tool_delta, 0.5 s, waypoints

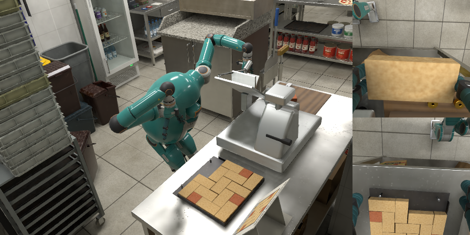R -123 929 1276, 0 100 0, 59 0 81, 126, tips 0 -75 146, 12 74 147, -12 74 147. L 383 1052 1952, 0 100 0, 68 0 73, 105, tips 0 62 146, 12 -61 147, -12 -60 147. Base. Camera 1190, -6 56 83, 99 12 0

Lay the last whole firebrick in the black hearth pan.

R500499500500500500500i500500500 L500500499500500500485t500473501i500521502m500521501 B465421509
